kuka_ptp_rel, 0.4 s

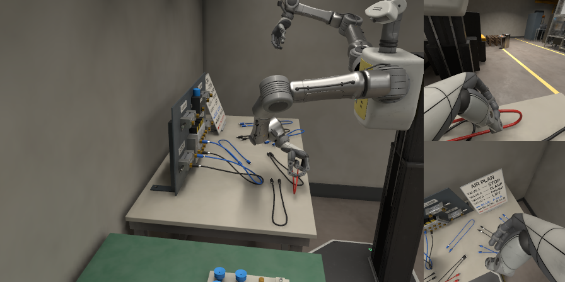R joints 85 111 -73 84 -54 91 -127, 464 -498 505, -13 74 -66, 60 -47 -64, 24, tips 15 30 134, 25 71 135, 6 70 135, -11 71 131. L joints 84 32 -118 96 -62 83 81, 360 182 69, -4 56 -83, 100 6 0, 0, tips 18 -40 123, 20 -53 123, 7 -49 67, -11 -46 60. Torso joints 743. Base. Camera 471 1555 759, 16 -91 -37, -99 -17 0

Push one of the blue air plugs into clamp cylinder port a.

R: GRIP(23.8)
L: PTP_REL {A1 -3.28, A2 -0.40, A3 -1.70, A4 -2.81, A5 -2.50, A6 -1.68, A7 -1.89}
L: SET_thumb({thumb_x -0.5, thumb_y 6.4, thumb_z 3.7})
L: SET_index({index_x -1.0, index_y -5.0, index_z 4.7})
